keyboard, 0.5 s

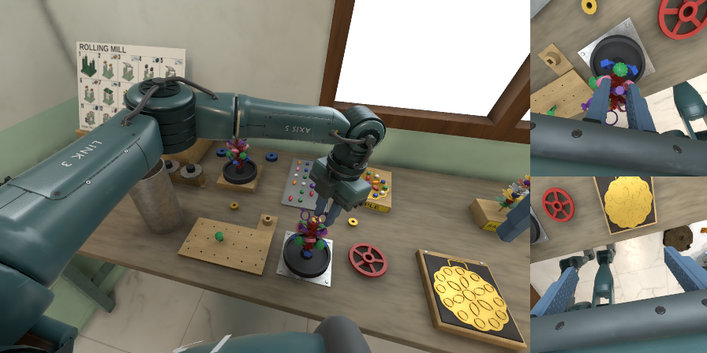R 382 260 169, 0 100 0, 96 0 -27, 110. L 129 400 325, -13 99 -7, 52 1 -86, 22. Base. Head 16 41. Camera 546, 0 66 75, 100 0 0

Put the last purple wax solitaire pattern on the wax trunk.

L> z4
